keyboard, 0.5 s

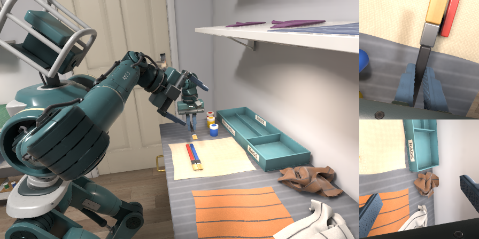R 22 227 644, 71 64 30, 60 -77 24, 110. L 23 432 930, 0 100 0, -99 0 -11, 13. Base. Camera 498, -3 39 92, 100 7 0

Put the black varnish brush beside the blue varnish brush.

L> a3 f2 s103 q1 x4
